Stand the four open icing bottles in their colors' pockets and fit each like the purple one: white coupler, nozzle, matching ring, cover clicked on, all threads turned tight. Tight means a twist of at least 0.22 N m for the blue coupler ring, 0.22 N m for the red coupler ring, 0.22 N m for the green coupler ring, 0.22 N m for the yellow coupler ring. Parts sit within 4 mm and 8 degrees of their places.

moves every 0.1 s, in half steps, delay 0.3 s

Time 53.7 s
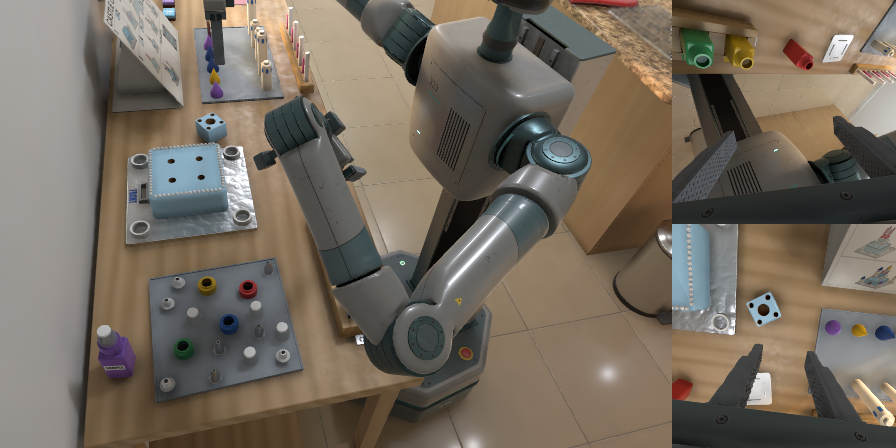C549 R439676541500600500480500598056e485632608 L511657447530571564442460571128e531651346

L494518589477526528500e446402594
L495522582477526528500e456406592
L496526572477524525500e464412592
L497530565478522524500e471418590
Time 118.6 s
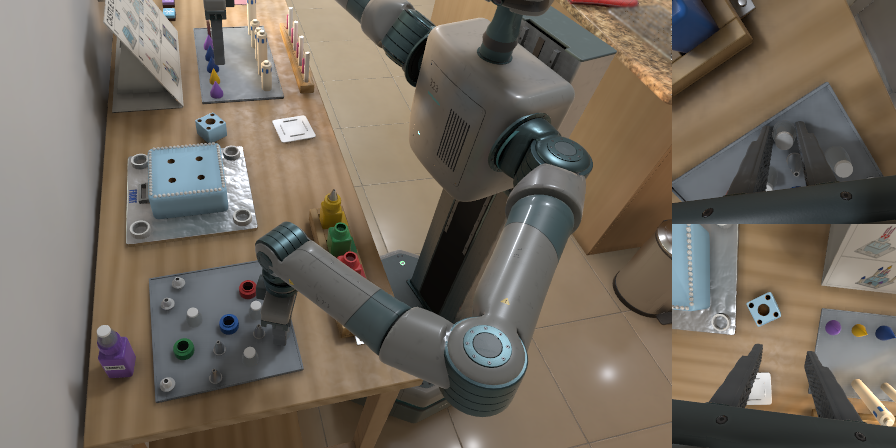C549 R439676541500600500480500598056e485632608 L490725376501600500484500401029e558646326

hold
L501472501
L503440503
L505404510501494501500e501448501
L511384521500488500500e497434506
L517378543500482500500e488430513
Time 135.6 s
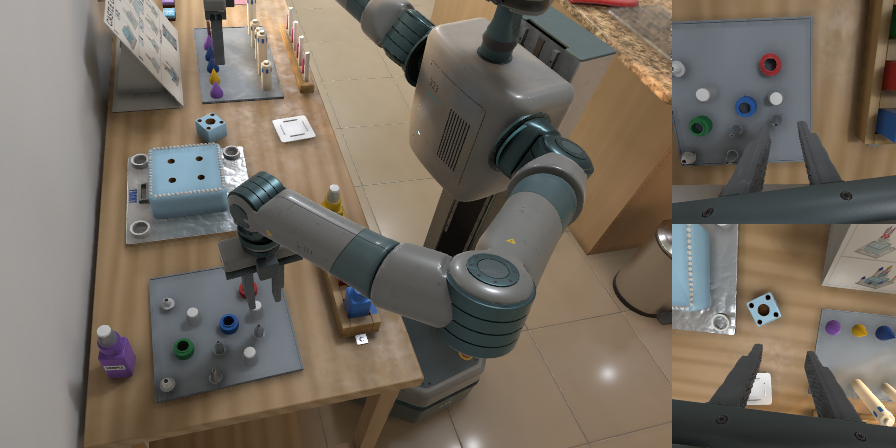C549 R439676541500600500480500598056e485632608 L480704378501600501591499542036e551622333

hold
hold
hold
L503522500500500500497
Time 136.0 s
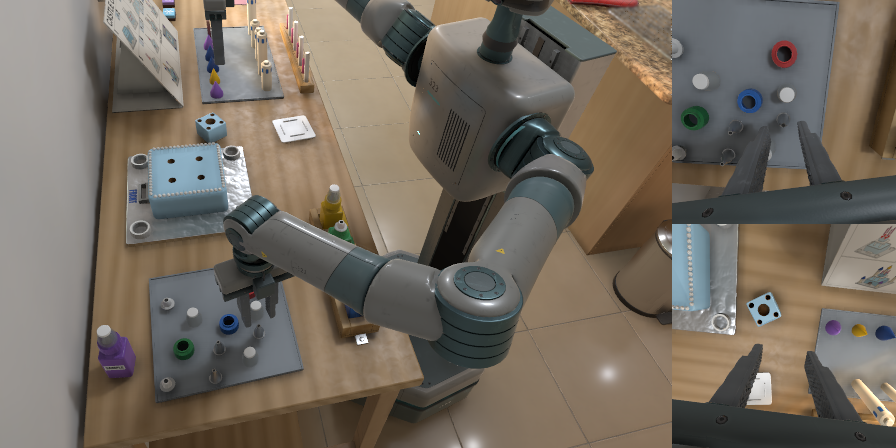C549 R439676541500600500480500598056e485632608 L479710376500600500588500547036e550625332

L501546499
L503564500
L501564499
L503554500e490528502
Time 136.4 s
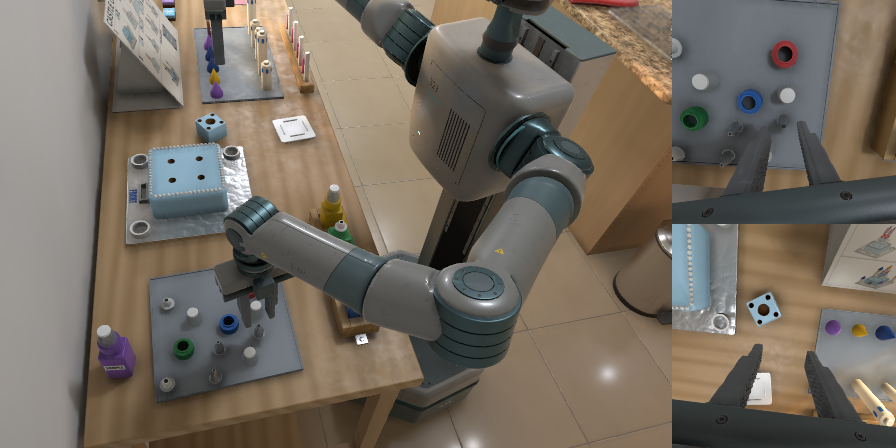C549 R439676541500600500480500598056e485632608 L479712377500600500588500547033e550626333

L503542500e493520502
L503524500
hold
hold
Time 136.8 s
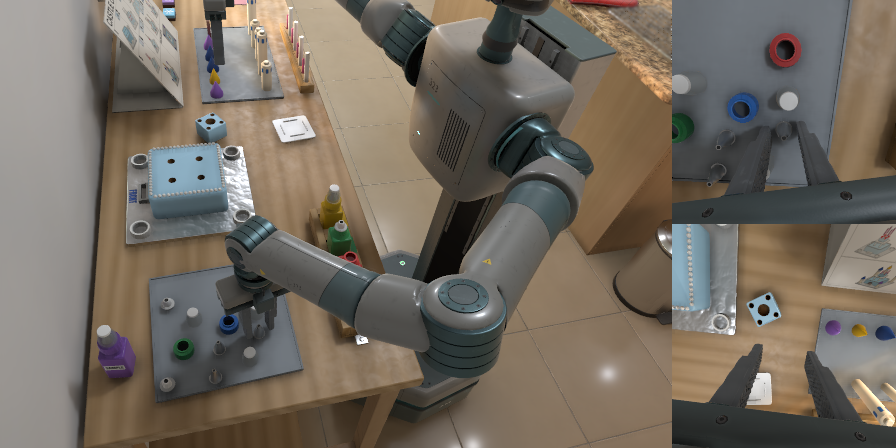C549 R439676541500600500480500598056e485632608 L479723376500600500588500547033e548632332

L503500500500500500466
hold
hold
hold
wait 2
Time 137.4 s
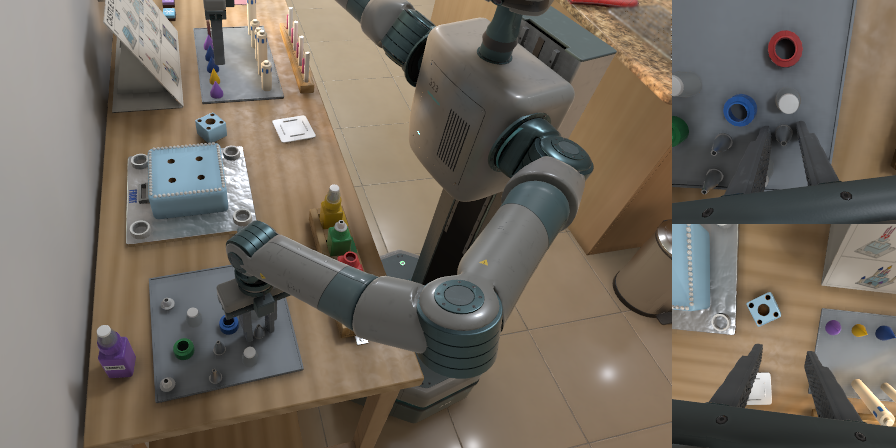C549 R439676541500600500480500598056e485632608 L479725377500600500588500547033e548633333

hold
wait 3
L501468499
L503436500
L507398507501492501500
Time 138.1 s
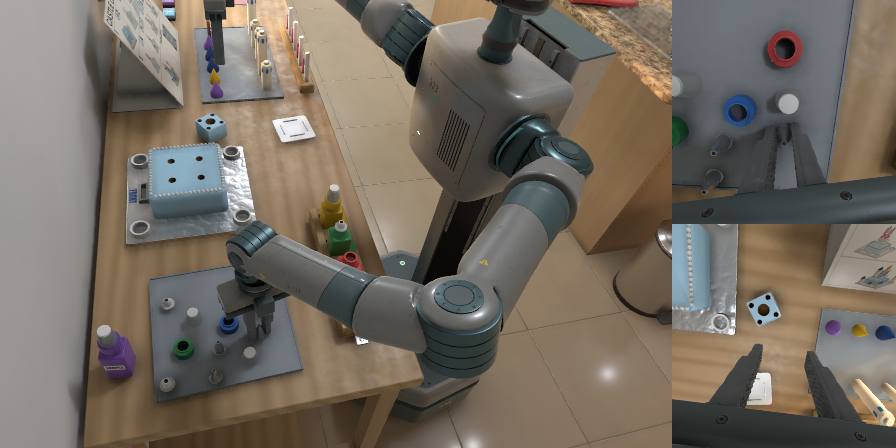C549 R439676541500600500480500598056e485632608 L479725377500600500588500547018e548633333

L518378519500482500500e516434504
L533374538500472500500e516422509
L546380556500468500500e515420514
L561398575501466499500e512426517
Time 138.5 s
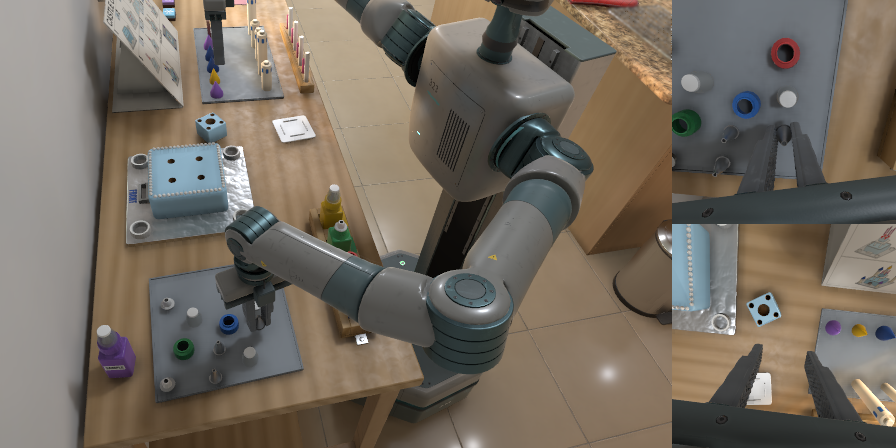C549 R439676541500600500480500598056e485632608 L479714377500600500587500549018e549629332

L573416589501466499500
L581438602501466499500
L585456608501466499500
L589470612501466499500e483448536
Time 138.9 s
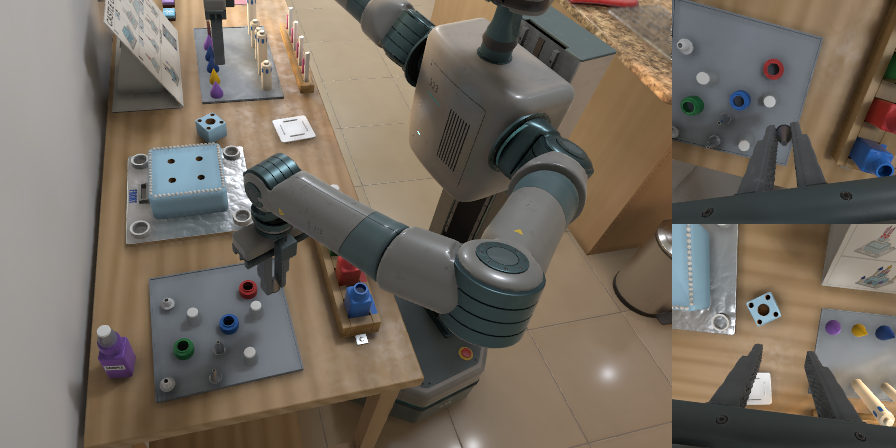C549 R439676541500600500480500598056e485632608 L488693389499600500575501566018e553613335

L590480615501466499500e476448543
L591490617501466499500e469448551
L589496612501466499500e464452557
L579500597501470499500
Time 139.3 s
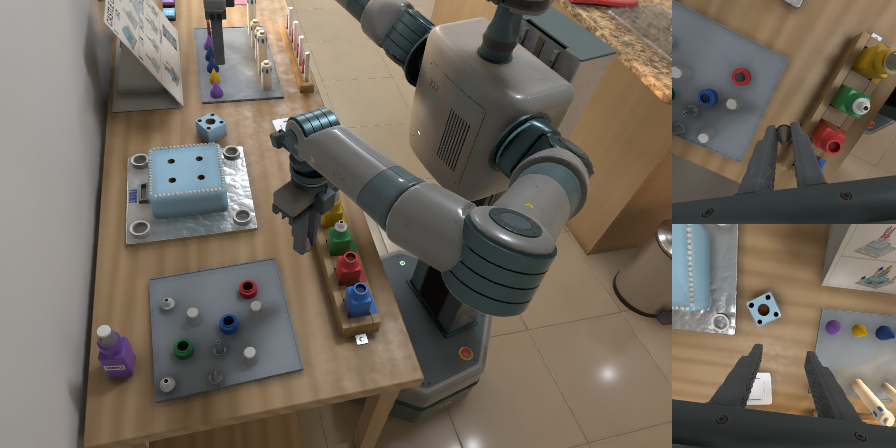C549 R439676541500600500480500598056e485632608 L500687405499600499562501578018e552606338

L563500577501476499500
L539500547
L519500523
hold
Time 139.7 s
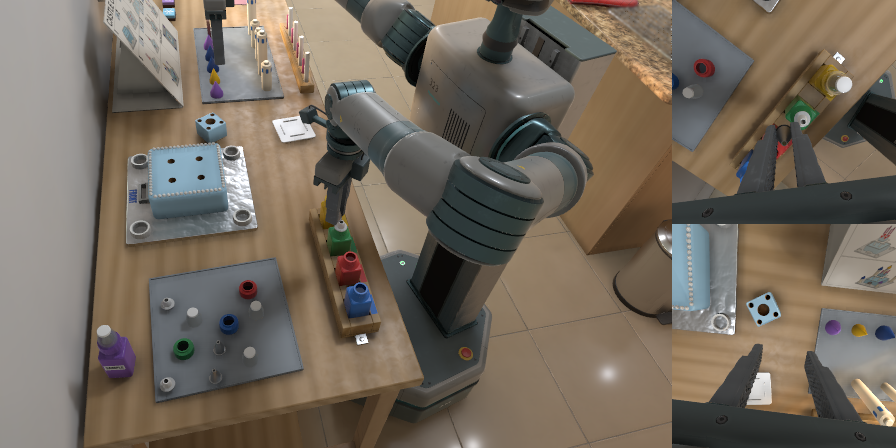C549 R439676541500600500480500598056e485632608 L514687423499600499546501589018e547596347

hold
hold
hold
L500520500
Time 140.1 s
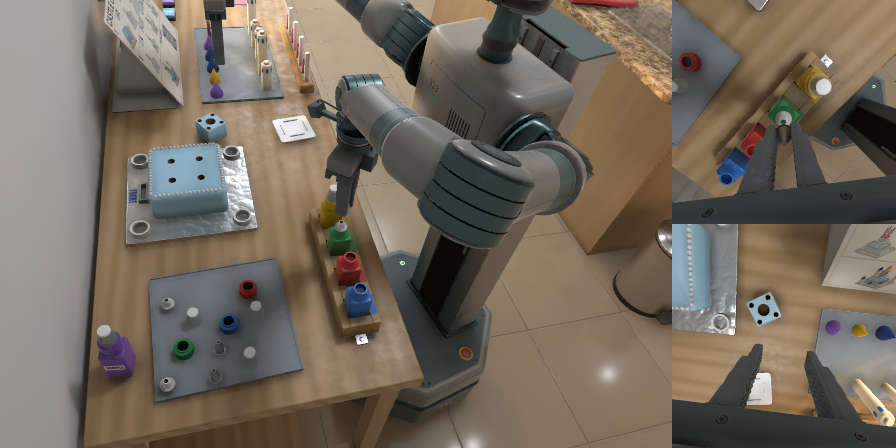C549 R439676541500600500480500598056e485632608 L518687428500600500543500590018e545594351

L499542501
L500556500
L500556500
L501548499501500501500
L503542500e483524501
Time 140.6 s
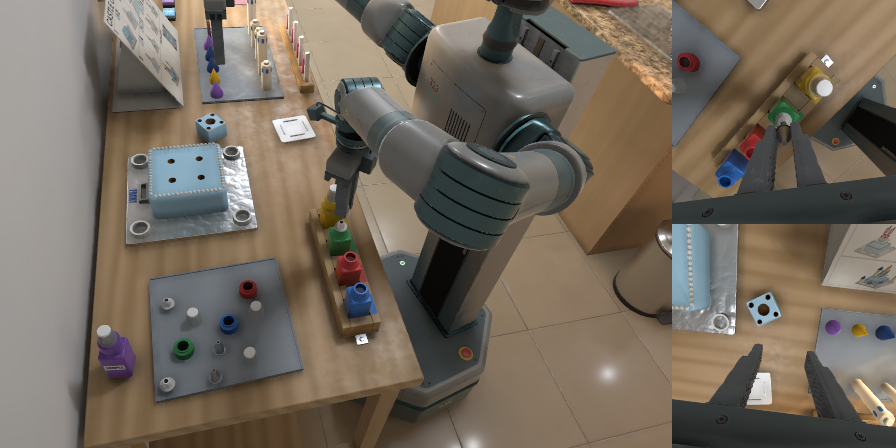C549 R439676541500600500480500598056e485632608 L517690428500600499543500590018e543596351

L503536500
L504532501
L504528501
hold
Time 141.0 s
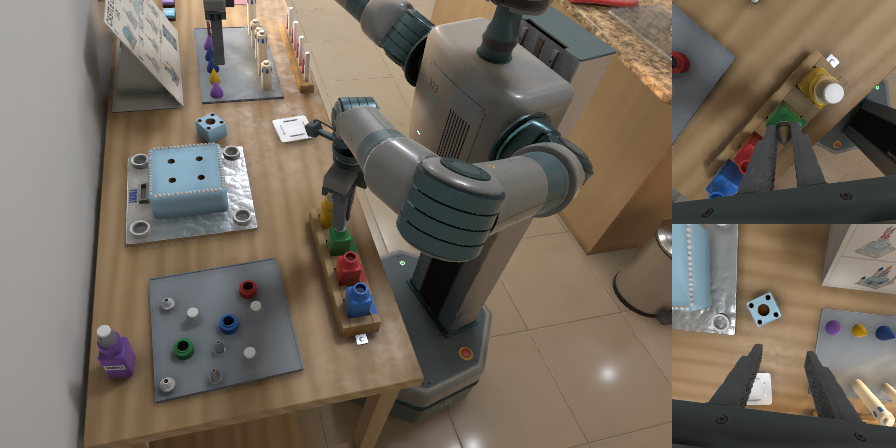C549 R439676541500600500480500598056e485632608 L517698428500600500543500590018e539601351

hold
L503522500
hold
hold
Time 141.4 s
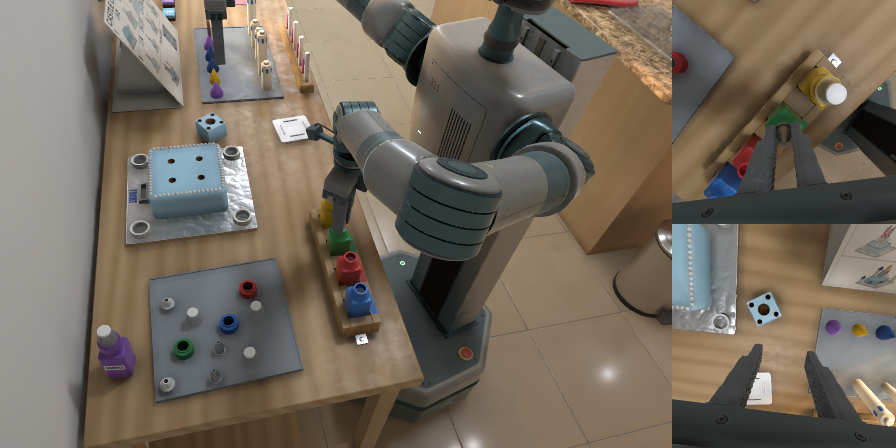C549 R439676541500600500480500598056e485632608 L517700428499600500543501590019e539601352

L503510500501500499513
L503502500
L504500498
hold
L504492498
L503490500
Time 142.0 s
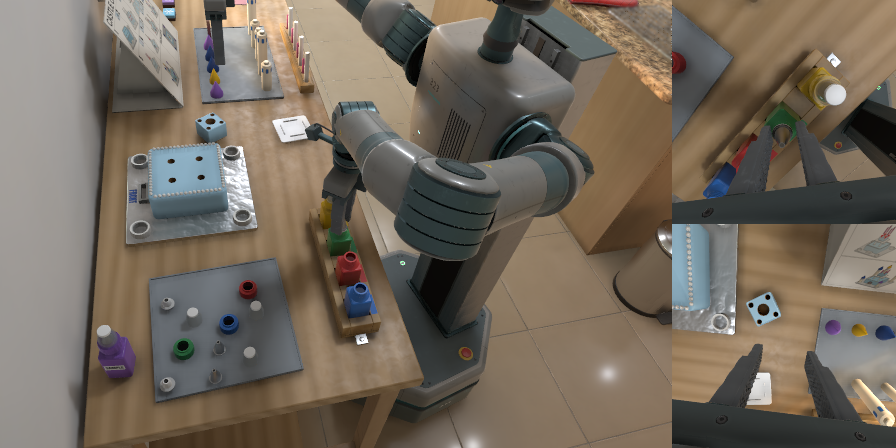C549 R439676541500600500480500598056e485632608 L517700428500600500543500590032e539602352

L503470500
L497446497500498500503
L478430480500490500500
L456432459500482500504
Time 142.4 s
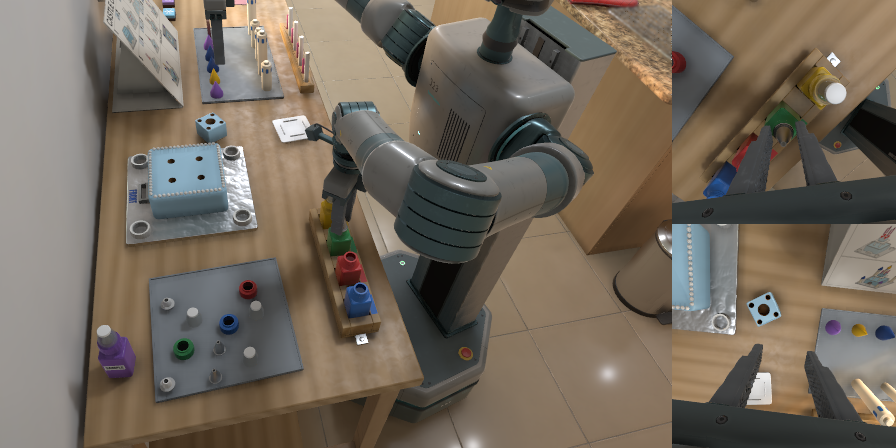C549 R439676541500600500480500598056e485632608 L517700428500600500543500590032e539602352

L429454435500474500500e536492473
L412476419500468500503
L400492411500466500500
L399498409499464501504
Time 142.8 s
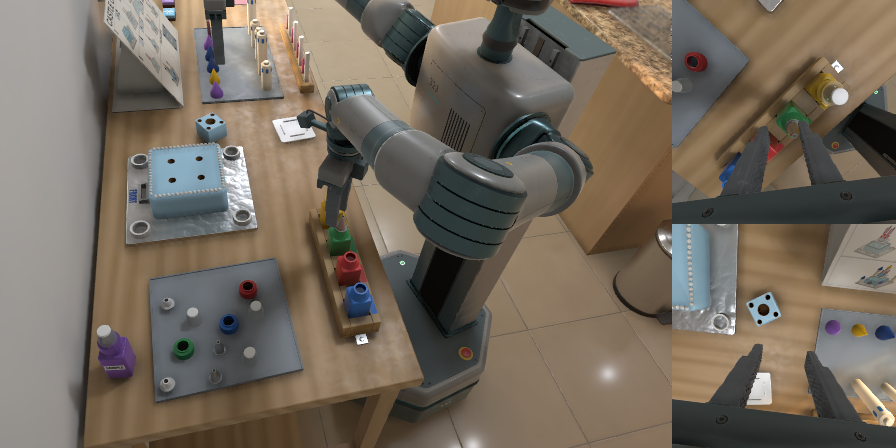C549 R439676541500600500480500598056e485632608 L512689424500600500537500593039e544597350

L397500408499464501500
L399500406499464501503e491520495
L399500406499466501500
L397500408499466501504
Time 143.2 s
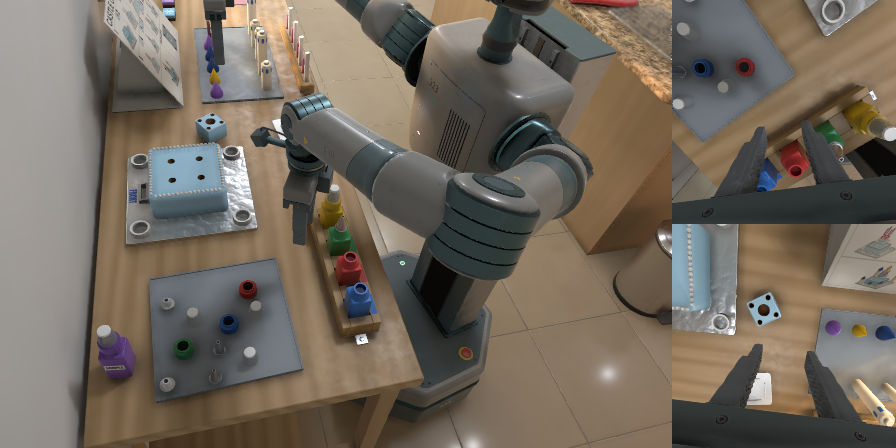C549 R439676541500600500480500598056e485632608 L495687410501600501518499598046e547600345

L397504408499466501500
L397508408497464503500e464530516
L397514408497464503500e458532521
L399522409497464503500e452536526
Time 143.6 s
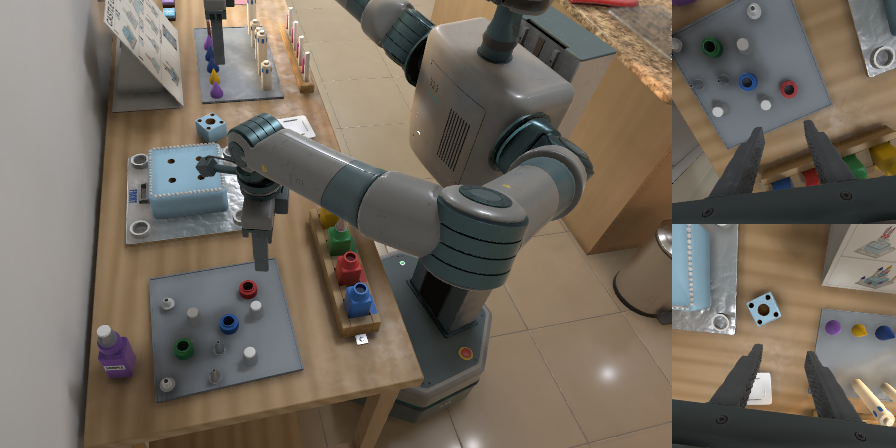C549 R439676541500600500480500598056e485632608 L478687394501600501497499600053e546604344

L402534412499464501500e445548531
L405548417499464501500e442558533
L418572427499466501500e442568533
L433588440497466503500
